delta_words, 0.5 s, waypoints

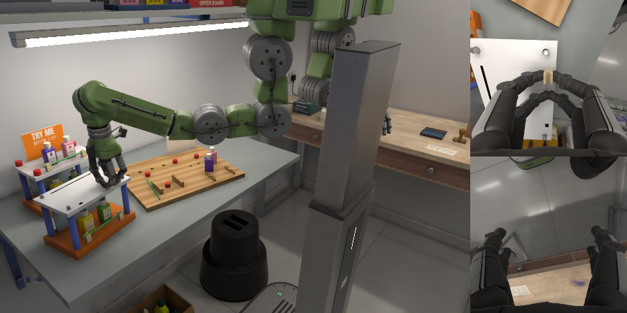R 643 551 1479, 0 100 0, -60 0 80, 126, tips 18 -74 147, 18 74 147, -18 74 147, -18 -74 147. L -352 505 864, 2 100 7, 88 2 -47, 6, tips 18 10 146, 18 -12 146, -18 -4 145, -18 5 145. Base. Camera 677, 1 44 90, 100 -2 0

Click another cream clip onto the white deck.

R right 0m500500500r500500500 L down 1 tipaway 0 open 5t500503500i500497500m500497500r500503500 B500500500
